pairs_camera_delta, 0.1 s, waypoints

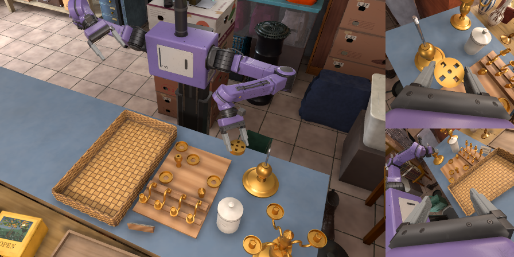R -336 -326 1243, 60 78 16, -73 62 -28, 94. L 181 69 1203, 26 96 6, -92 27 -27, 67. Base. Camera 1101, 1 -70 -72

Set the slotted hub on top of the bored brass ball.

R: position x=-1 y=-1 z=+2 | L: position x=+43 y=-36 z=-66 rotation rx=-0.3 ry=+4.8 rz=+4.5 grip=-10 | base forward=+0 left=+0 turn_left=+0.0
